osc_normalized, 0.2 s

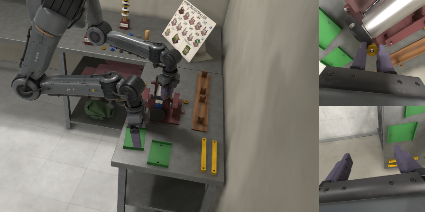R 283 -322 252, 17 -4 -98, 21 98 0, 94. L 441 36 161, 0 0 -100, 88 48 0, 25. Base. Camera 177 -1174 1084, 15 77 -62, 99 -11 10

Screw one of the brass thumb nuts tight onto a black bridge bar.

[0.000, 0.000, 0.000, 0.000, 0.000, 0.000, -1.00, -0.004, 0.001, -0.001, 0.012, 0.002, -0.674, 0.57, 0.000, 0.000, 0.000]
